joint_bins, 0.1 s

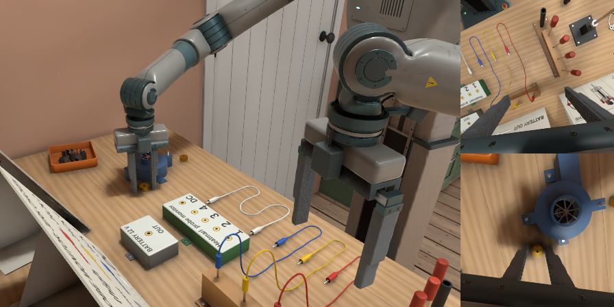R joints 55 18 -73 59 59 -77 -46, 687 -158 815, 0 0 -100, -100 8 0, 40. L joints 50 57 -48 100 70 -99 33, 579 428 1036, 0 0 -100, 0 100 0, 128. Torso joints 887. Base. Camera 915 746 1396, -42 -78 -46, -89 45 5

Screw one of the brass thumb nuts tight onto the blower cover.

128 128 128 129 128 128 129 0 128 128 128 128 128 128 128 255 128 128 128 128
